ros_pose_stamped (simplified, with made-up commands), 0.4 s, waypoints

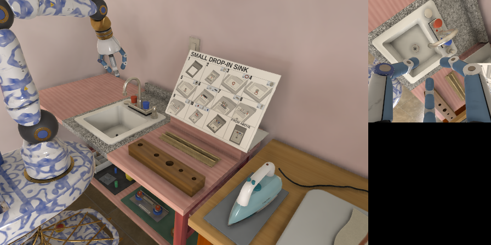R 424 76 977, 29 6 -95, 44 -89 8, 45, tips 0 -31 147, 26 15 147, -26 15 146. Base. Camera -183 -779 1340, 68 53 -51, 65 -76 6
pose: {position: {x: 0.4238, y: 0.0757, z: 0.9770}, orientation: {x: 0.961, y: 0.231, z: 0.151, w: 0.004}}
gripper: {position: 0.0448}
thumb: {thumb_x: 0.0000, thumb_y: -0.0306, thumb_z: 0.1466}
index: {index_x: 0.0261, index_y: 0.0149, index_z: 0.1465}
middle: {middle_x: -0.0264, middle_y: 0.0153, middle_z: 0.1462}
base: {forward: 0.0000, left: 0.0000, turn_left: 0.000}

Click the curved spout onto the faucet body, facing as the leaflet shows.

pose: {position: {x: 0.4186, y: 0.0756, z: 0.9778}, orientation: {x: 0.961, y: 0.231, z: 0.151, w: 0.004}}
thumb: {thumb_x: 0.0000, thumb_y: -0.0307, thumb_z: 0.1466}
index: {index_x: 0.0263, index_y: 0.0149, index_z: 0.1465}
middle: {middle_x: -0.0264, middle_y: 0.0154, middle_z: 0.1461}
